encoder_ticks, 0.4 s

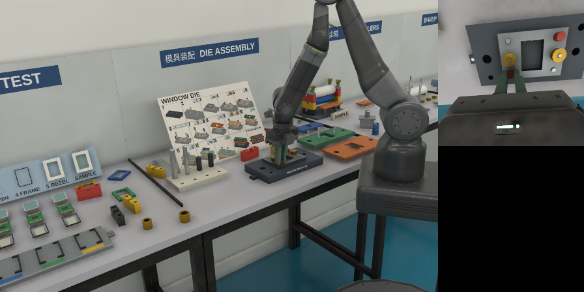R joints -7 37 116 -11 23 53, 435 -33 57, 8 -6 -99, -58 -81 0, 14. Torso joints 464. Base. Camera 127 1200 600, 38 -86 -35, -92 -38 -7
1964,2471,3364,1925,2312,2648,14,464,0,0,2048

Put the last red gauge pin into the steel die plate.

1965,2471,3364,1926,2312,2646,27,463,0,0,2048
